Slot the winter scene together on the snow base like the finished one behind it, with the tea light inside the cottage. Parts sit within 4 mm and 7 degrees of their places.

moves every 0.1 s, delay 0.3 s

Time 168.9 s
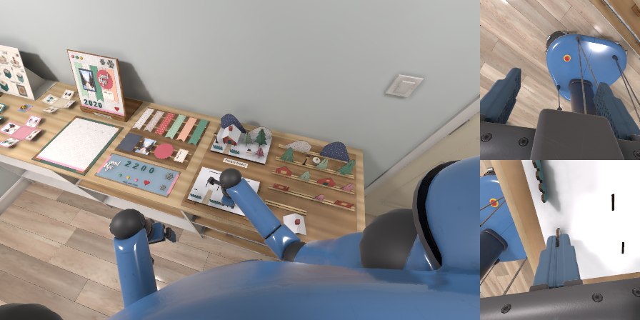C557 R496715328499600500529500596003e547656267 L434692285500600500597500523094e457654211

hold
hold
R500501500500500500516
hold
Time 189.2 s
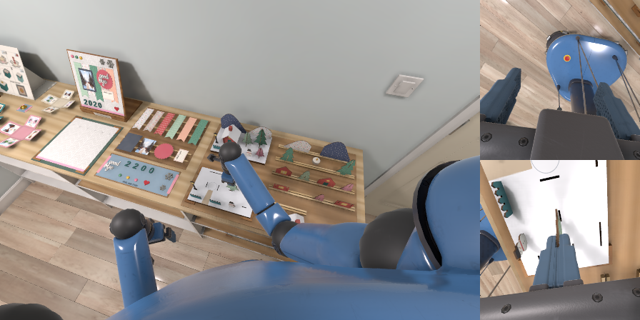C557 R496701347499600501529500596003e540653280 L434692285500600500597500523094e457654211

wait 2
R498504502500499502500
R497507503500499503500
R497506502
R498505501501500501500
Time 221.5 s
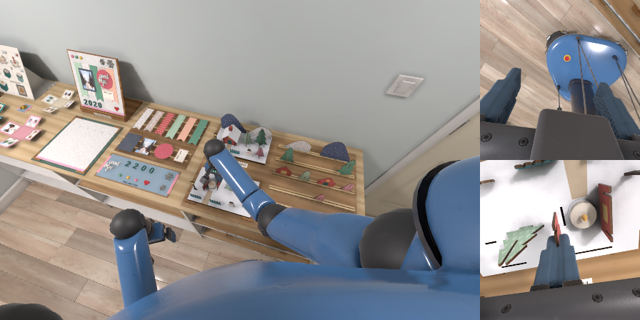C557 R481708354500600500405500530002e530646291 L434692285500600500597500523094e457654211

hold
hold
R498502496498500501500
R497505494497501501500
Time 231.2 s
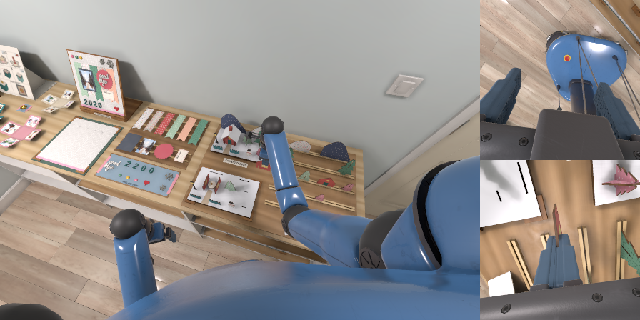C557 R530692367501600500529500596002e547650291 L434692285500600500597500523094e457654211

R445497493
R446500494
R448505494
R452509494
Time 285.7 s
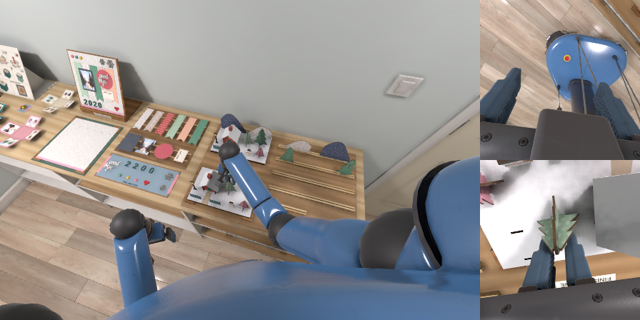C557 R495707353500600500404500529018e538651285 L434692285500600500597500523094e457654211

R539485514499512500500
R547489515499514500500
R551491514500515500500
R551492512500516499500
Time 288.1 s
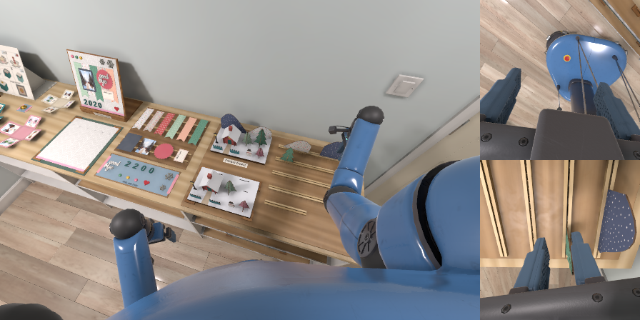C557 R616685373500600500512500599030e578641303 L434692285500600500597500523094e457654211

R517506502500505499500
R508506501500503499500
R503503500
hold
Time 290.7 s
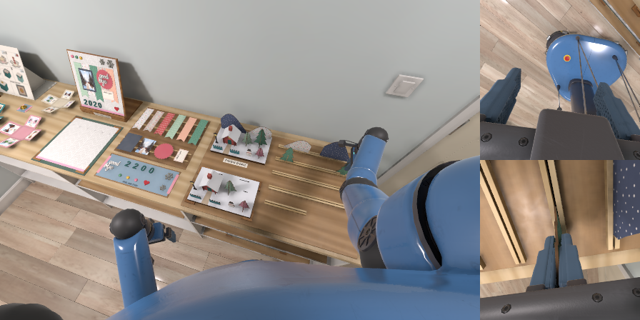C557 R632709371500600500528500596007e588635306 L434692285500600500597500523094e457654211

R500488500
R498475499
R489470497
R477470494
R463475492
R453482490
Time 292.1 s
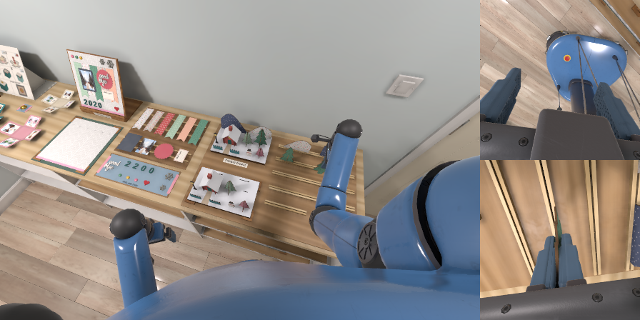C557 R593691363500600500529500596007e567650290 L434692285500600500597500523094e457654211

R445505488
R445505488
R446506488
R446506488
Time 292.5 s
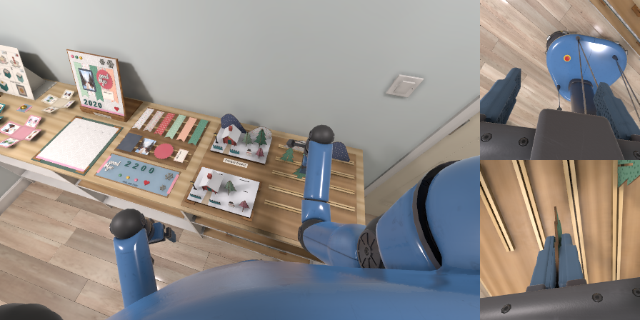C557 R569693358500600500529500596007e559654281 L434692285500600500597500523094e457654211

R446506489
R447507489
R448508489
R452508490
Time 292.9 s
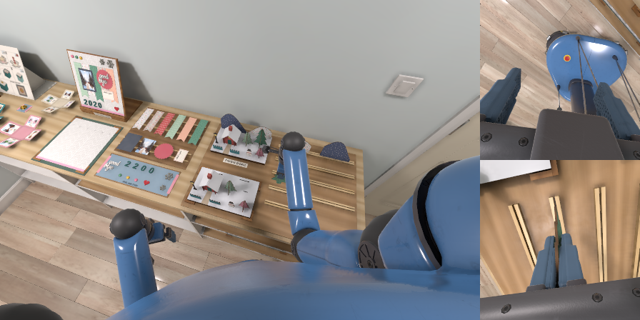C557 R546695352500600500529500596007e553655275 L434692285500600500597500523094e457654211

R459509492
R468509494
R479509496
R489508498
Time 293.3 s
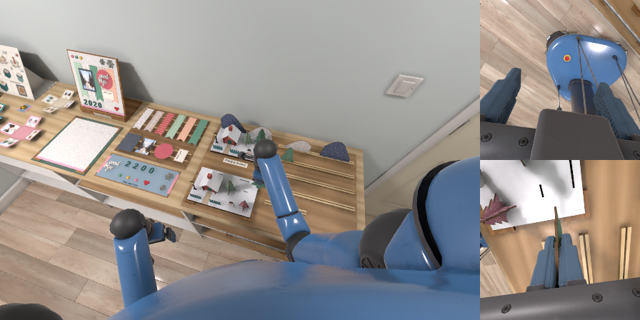C557 R523699347500600500529500596007e549655273 L434692285500600500597500523094e457654211

R496505499
hold
hold
R498502501501500502500
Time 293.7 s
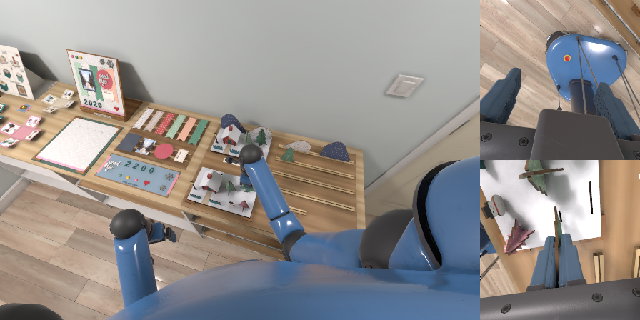C557 R513703345500600500529500596007e547655274 L434692285500600500597500523094e457654211

R496505503501500503500
R497506502501500502500
R498505501
R500503501
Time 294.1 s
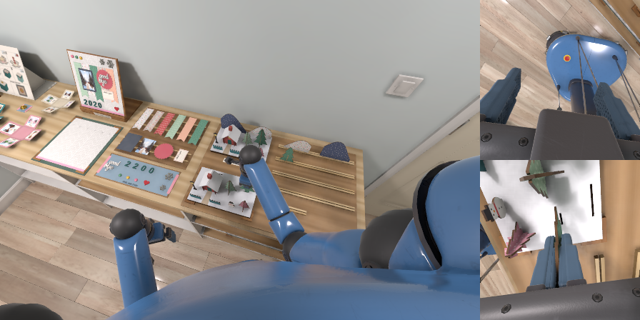C557 R512703345498600501529500596007e547655273 L434692285500600500597500523094e457654211

R500502502
R501502503
R501502504
R501502504
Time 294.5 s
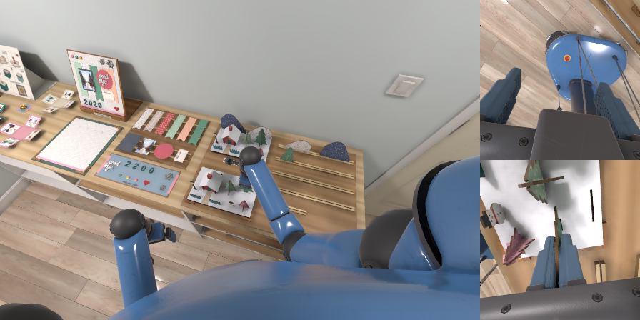C557 R511705346497600501529500596007e547655274 L434692285500600500597500523094e457654211

R501502504
R500502502500500499500
R498503499501500498500
R498505499501500497500
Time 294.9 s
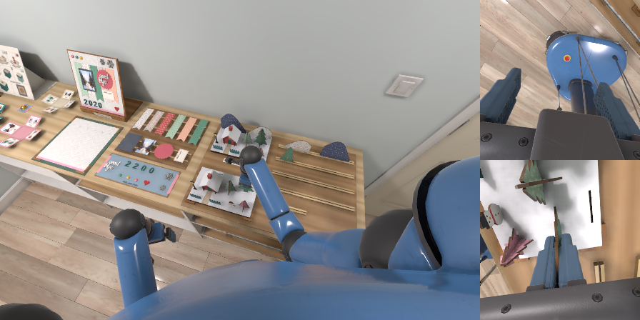C557 R512706347496600501529500596007e547655274 L434692285500600500597500523094e457654211

R499505499
R500503500
R500501500
hold
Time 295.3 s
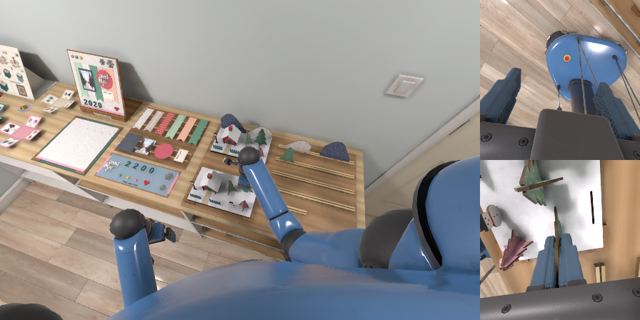C557 R511707346499600501528499596007e547655274 L434692285500600500597500523094e457654211

hold
R500501500499500500511
hold
hold
hold
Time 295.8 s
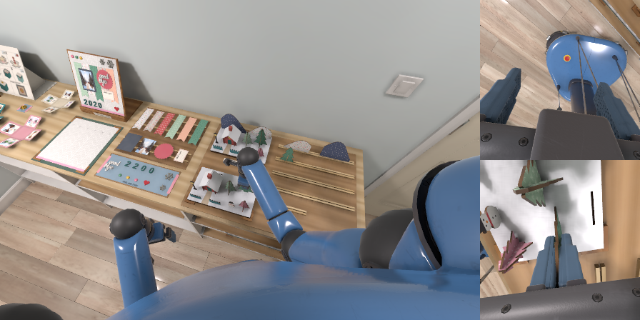C557 R511708347499600501528499596007e546655275 L434692285500600500597500523094e457654211

hold
hold
R500493500
R500481500
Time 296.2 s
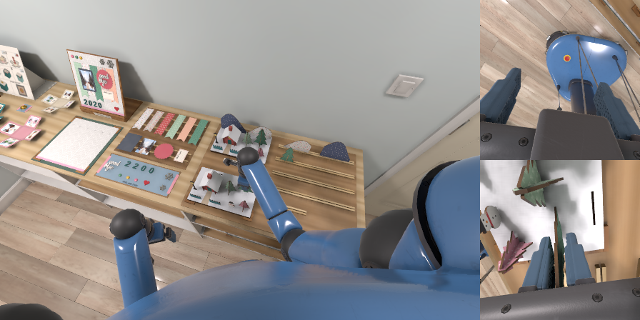C557 R511708346499600500528500596018e546655275 L434692285500600500597500523094e457654211

R500469500
R500460500
R507462497502500500500
R519471494505500502500
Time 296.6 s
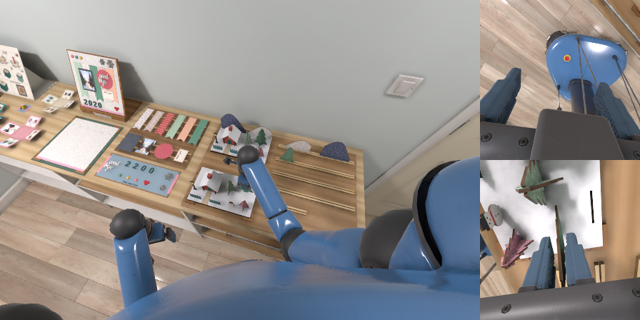C557 R511704346499600500528500596018e546655275 L434692285500600500597500523094e457654211

R533481492507500503512
R546488493507500502500
R553494499505500500500
R553498508502500498500
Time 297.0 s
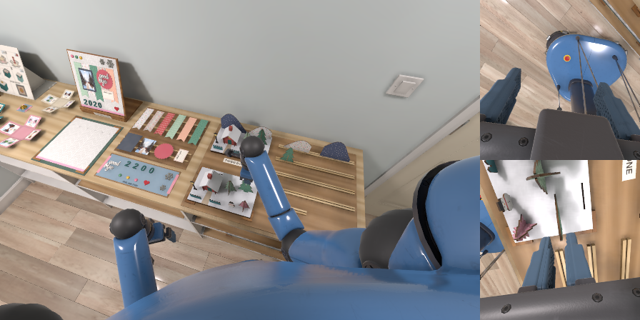C557 R515689345498600504528497596018e548655274 L434692285500600500597500523094e457654211

R549502520
R544505530498501497500
R539506538496501497500
R533506543494500498500
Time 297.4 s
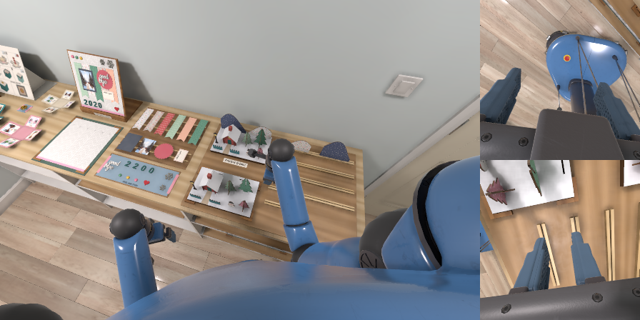C557 R536685346496599512529490595030e553656267 L433692285500600500597500523094e457654212

R528506546494500499500
R525505548495500499500
R522505548497500500500
R520505547499500500500
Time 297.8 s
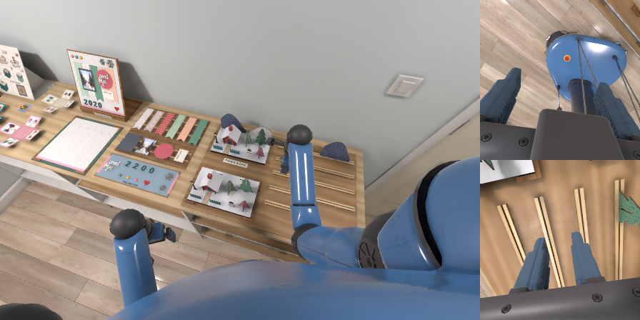C557 R553688361499600506529495596030e555654281 L434692285500600500597500523094e457654211

R519504541
R517502533
R513502524
R509502515
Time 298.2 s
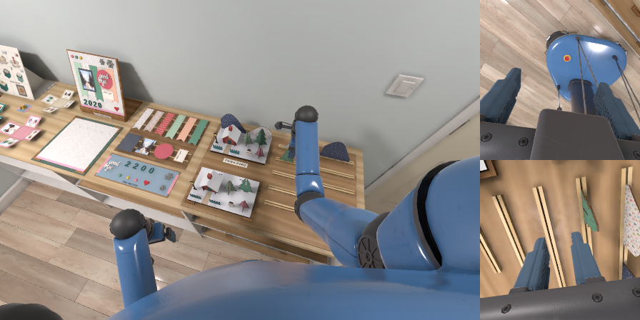C557 R563690381499600500529500596030e558645302 L434692285500600500597500523094e457654211

R506501508
hold
hold
hold
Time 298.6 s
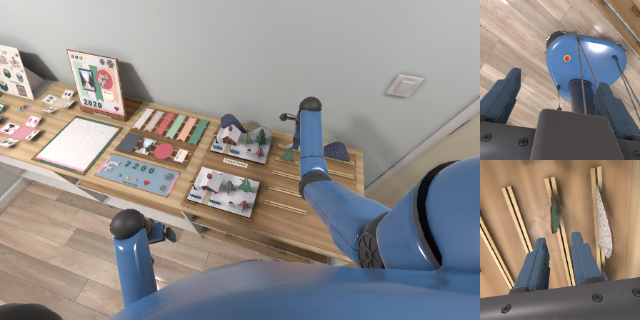C557 R569692392499600500529500596030e561638313 L434692285500600500597500523094e457654211

R499505494
R499512489499500499500
R499523491
R499531497
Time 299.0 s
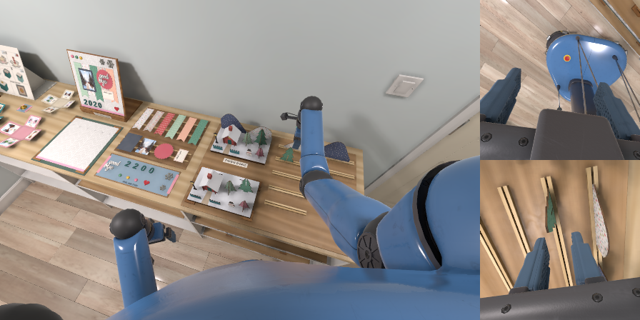C557 R570692393500600501529500596030e561637313 L434692285500600500597500523094e457654211

R500536499
R500535501
R500526500
R500516500
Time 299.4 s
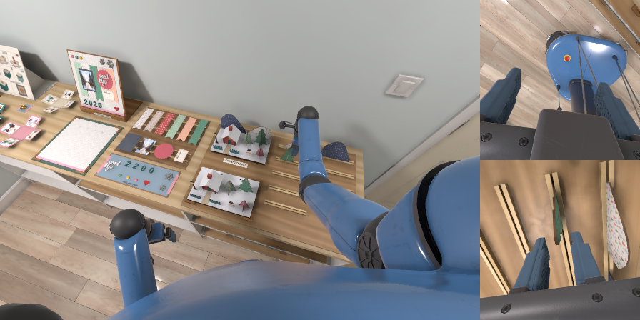C557 R569703390501600499529500596030e561639311 L434692285500600500597500523094e457654211

R500507500
hold
hold
R500499500501500500470
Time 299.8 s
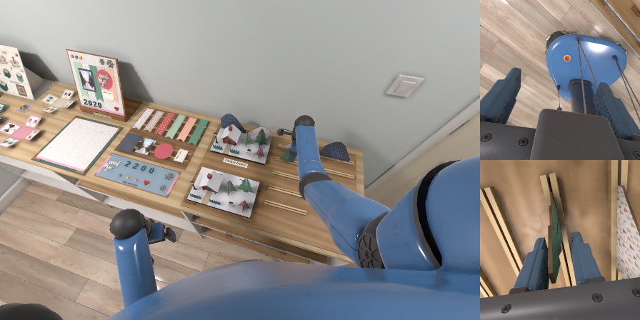C557 R569714390500600499529501596030e561638312 L434692285500600500597500523094e457654211

hold
hold
hold
hold
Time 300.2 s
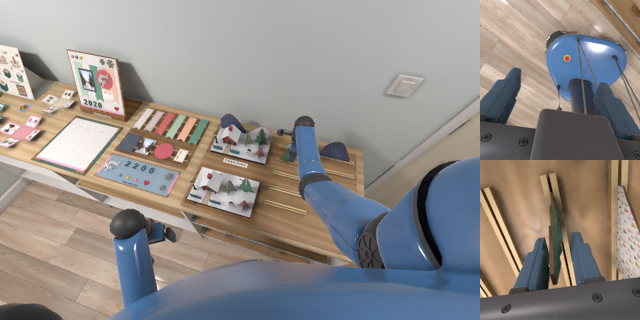C557 R569714390500600500529500596030e561638312 L434692285500600500597500523094e457654211

hold
hold
hold
R500498500 L500497500
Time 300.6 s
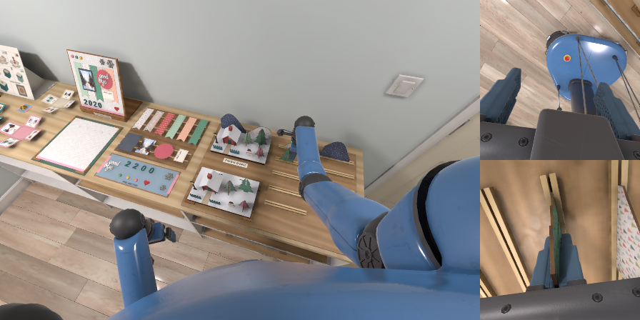C557 R569714390500600500529500596007e561638312 L434692285500600500597500523094e457654211

R500491500e500490501 L500491500e500491500
R500483500e501481501 L500484500e500482500
R501480500e501478501 L500481499e500479499
R501484499e500483501 L500484499e500484499
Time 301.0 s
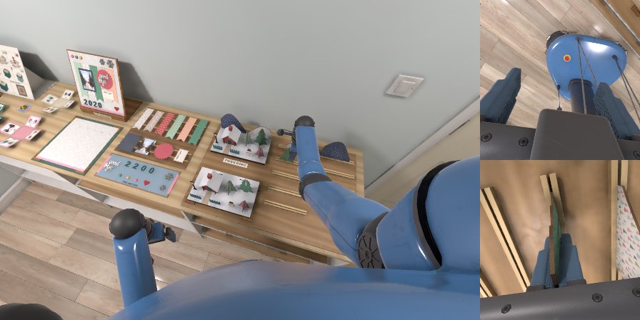C557 R569713390500600500529500596007e561639312 L434692285500600500597500523094e457654211

R500491499e500490501 L500491500e500491500
hold
hold
hold
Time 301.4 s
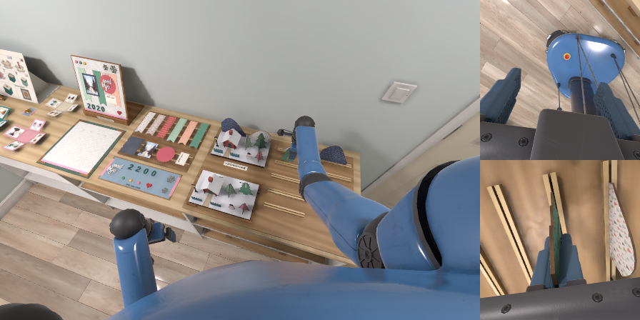C557 R569714390500600500529500596007e561639312 L434692285500600500597500523094e457655211

hold
hold
R495490496500496500500
R489482493500492500500
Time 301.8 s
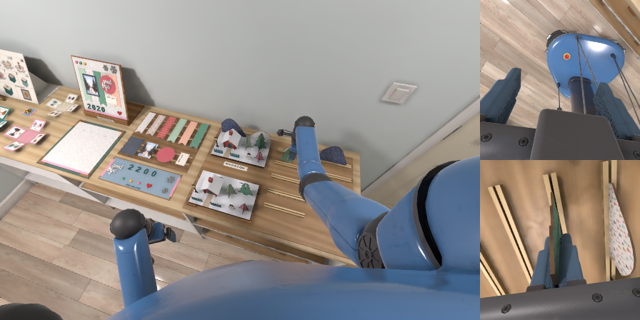C557 R569714390500600500529500596007e561638312 L434692285500600500597500523094e457654211

R482481490500488500500
R477483488500484500500
R475486487500482499500
R475487487500482499500
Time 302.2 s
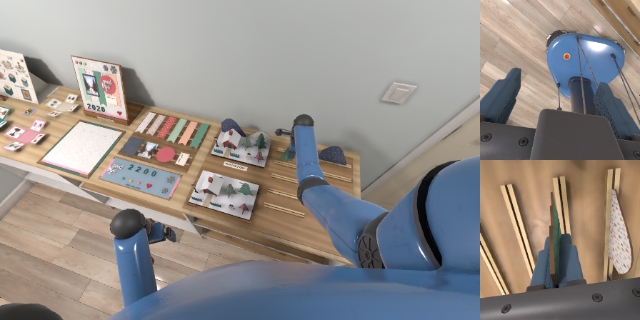C557 R566709388501600501521499598007e560640309 L434692285500600500597500523094e457654211

R476488488500483500500
R476488489500482500500
R477489489500482500500
R478489489501483500500
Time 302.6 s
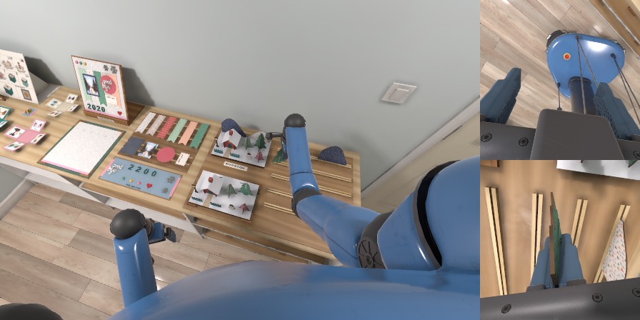C557 R555702382502600501494499600007e556645302 L434692285500600500597500523094e457654211

R478489488501483500500
R477488489500482500500
R478489488500482500500
R479490488501482500500
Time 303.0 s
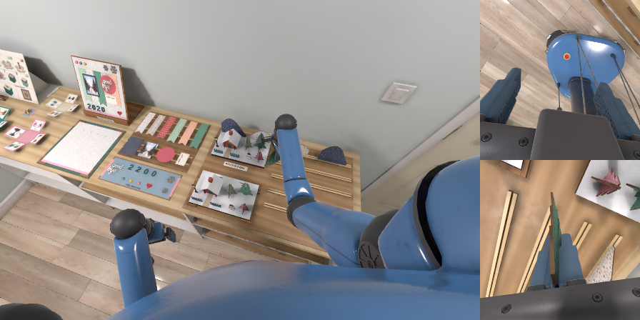C557 R545698377501600503468498595007e552647297 L434692285500600500597500523094e457654211

R479490487501482500500
R479489486501483500500
R479489486501483500500
R478490485501482500500
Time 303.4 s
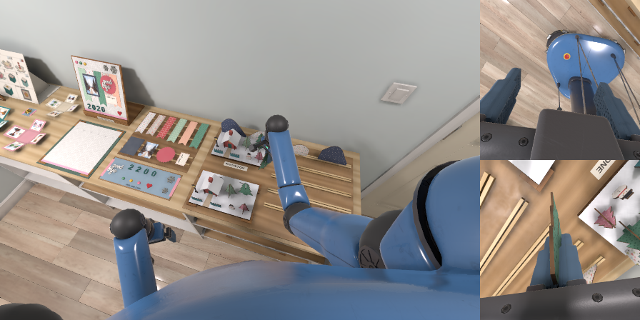C557 R536693372501600504443497582007e549649293 L434692285500600500597500523094e457654211

R478491484502482500500
R479491484504483501500
R480491482503483501500
R480491479502483501500
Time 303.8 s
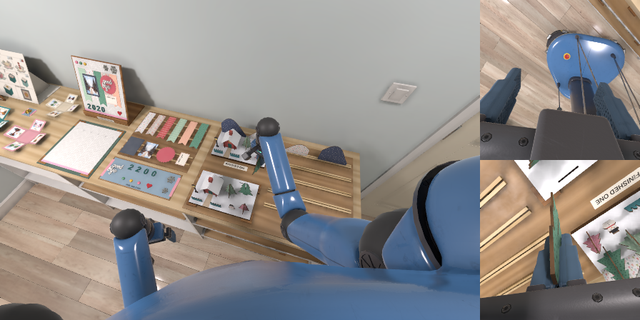C557 R526688365500600507423496564007e547651288 L434692285500600500597500523094e457654211

R482494478500484500500
R484496478498486499500
R489498483497490499500
R494500489497493499500
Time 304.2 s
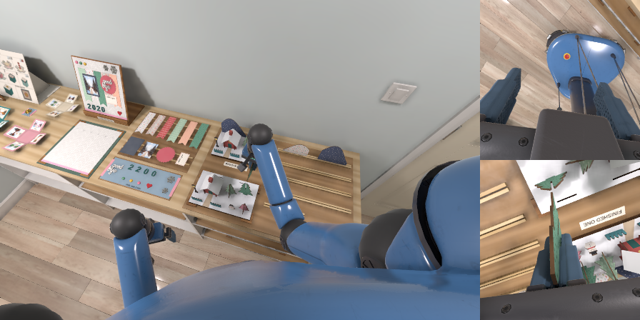C557 R517684357496599510409492541007e546653282 L434692285500600500597500523094e457654211

R497500494
R499500498
hold
hold
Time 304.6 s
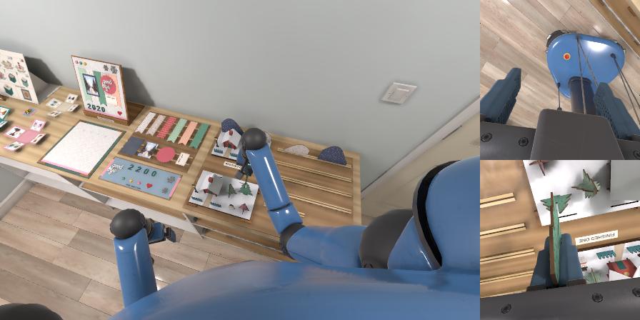C557 R513684350497600506404496528007e546654279 L434692285500600500597500523094e457654211

R500504502499500499500
R499509503497501499500
R498518503496501498500
R499526503497500498500
R500530501498500499500
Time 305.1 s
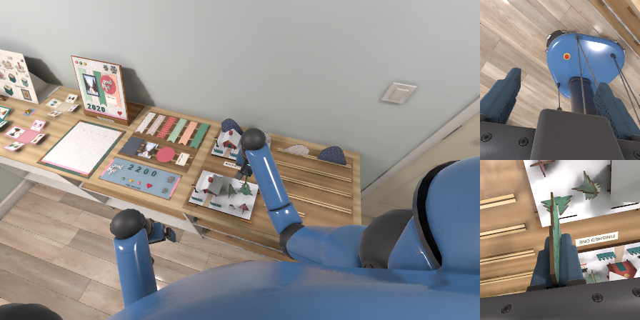C557 R513685350498600505404496528007e545654279 L434692285500600500597500523094e457654211

R500531500
R500530499
R500530499
R500528500
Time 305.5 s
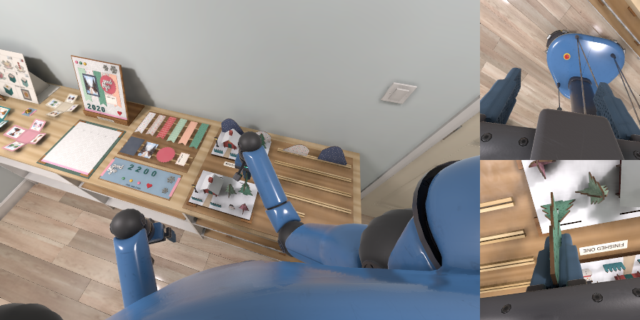C557 R513695351500600500404500529007e545653280 L434692285500600500597500523094e457654211

R500525500
R500523500
R500522500
R500515500
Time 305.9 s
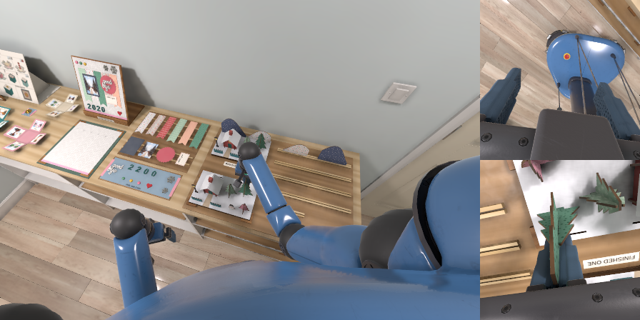C557 R512708351500600500404500529007e545654279 L434692285500600500597500523094e457654211

R500508500
hold
hold
R501501500500500500511
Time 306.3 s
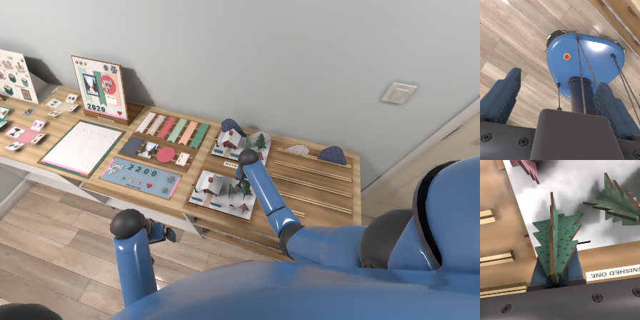C557 R513717351500600500404500529007e545654279 L434692285500600500597500523094e457654211

hold
hold
hold
R500498500
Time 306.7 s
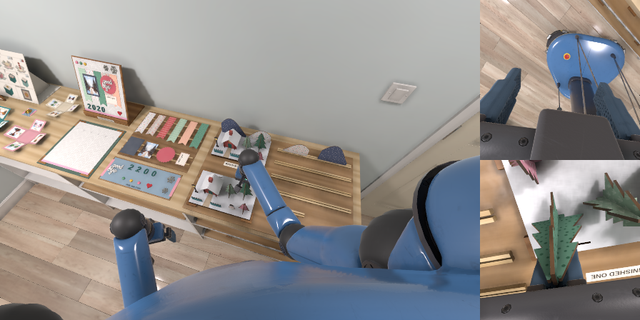C557 R513718351500600500404500529007e545654279 L434692285500600500597500523094e457654211

R500487500
R500475500
R500464500
R501458500
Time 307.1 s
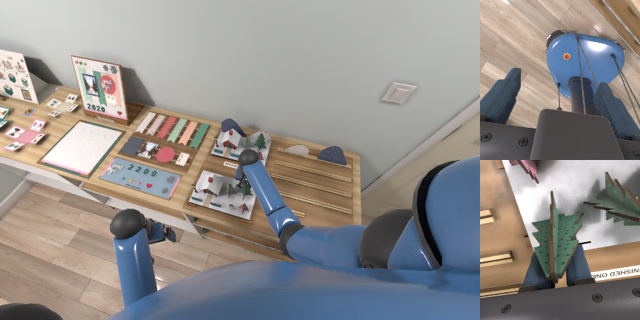C557 R513717351500600500404500529018e545654278 L434692285500600500597500523094e457654211

R509462503500503500500
R520471508500507500512
R534478514500512500500
R544483519500516500500
